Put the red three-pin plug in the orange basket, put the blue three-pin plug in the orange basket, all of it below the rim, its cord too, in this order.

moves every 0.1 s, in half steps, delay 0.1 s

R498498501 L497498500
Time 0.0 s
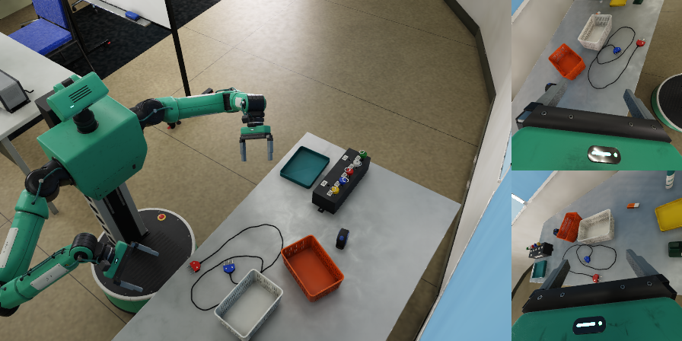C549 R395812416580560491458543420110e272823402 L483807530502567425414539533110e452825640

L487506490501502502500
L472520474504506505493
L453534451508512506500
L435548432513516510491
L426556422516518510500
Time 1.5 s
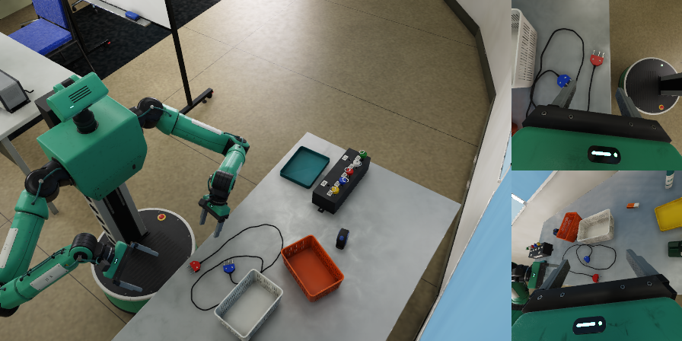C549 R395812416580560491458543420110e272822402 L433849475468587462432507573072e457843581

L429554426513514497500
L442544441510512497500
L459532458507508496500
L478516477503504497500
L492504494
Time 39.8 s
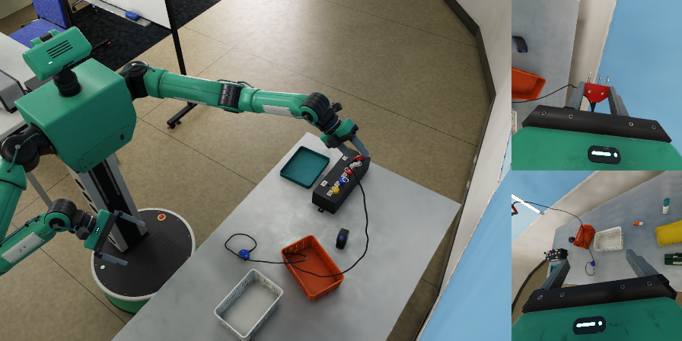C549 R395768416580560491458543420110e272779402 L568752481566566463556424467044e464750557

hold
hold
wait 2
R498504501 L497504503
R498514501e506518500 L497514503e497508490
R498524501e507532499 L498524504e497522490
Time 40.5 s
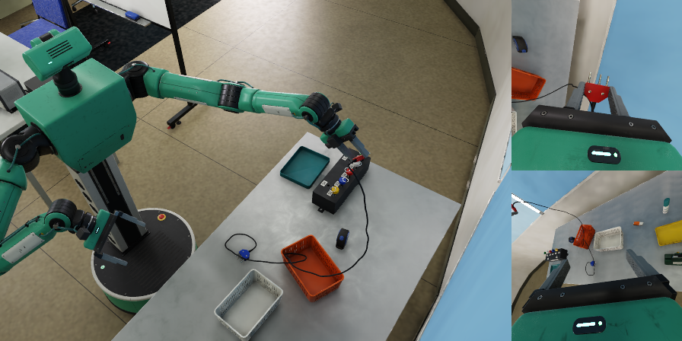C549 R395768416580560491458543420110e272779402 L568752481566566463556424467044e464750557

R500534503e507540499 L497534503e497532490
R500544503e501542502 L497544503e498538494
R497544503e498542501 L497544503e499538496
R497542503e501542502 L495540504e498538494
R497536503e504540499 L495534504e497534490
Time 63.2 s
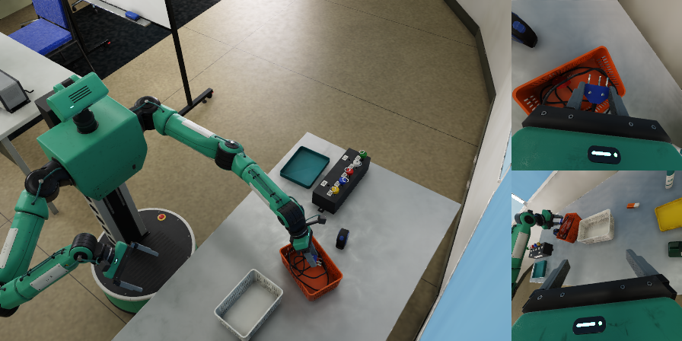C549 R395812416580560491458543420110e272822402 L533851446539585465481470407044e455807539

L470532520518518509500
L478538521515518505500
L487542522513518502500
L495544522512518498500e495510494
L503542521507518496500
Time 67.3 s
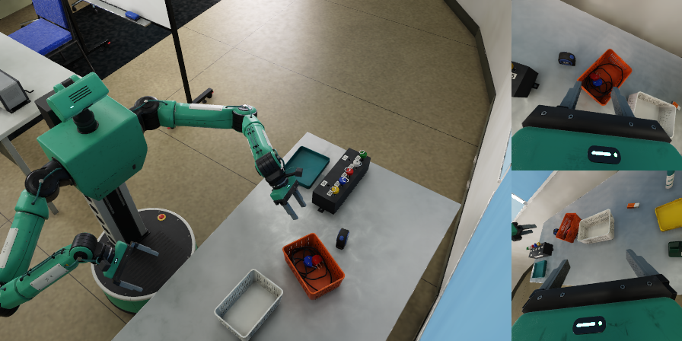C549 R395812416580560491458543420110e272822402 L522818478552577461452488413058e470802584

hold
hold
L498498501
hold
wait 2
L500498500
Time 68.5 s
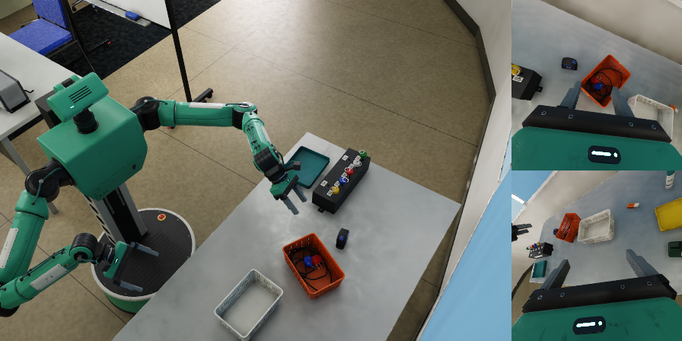C549 R395812416580560491458543420110e272822402 L523815480554574460452488413058e470801588

hold
L498498501
hold
hold
hold
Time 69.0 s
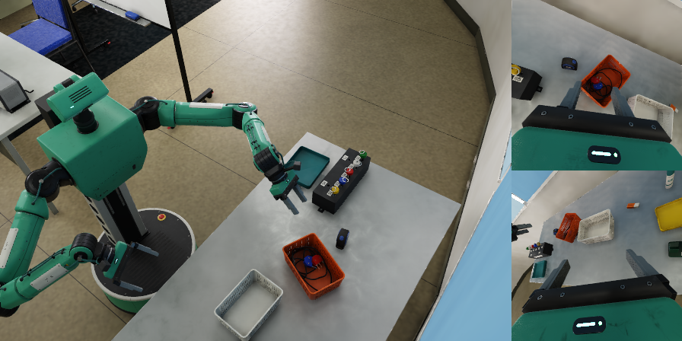C549 R395812416580560491458543420110e272822402 L523815480554574460452488413058e470801587

done
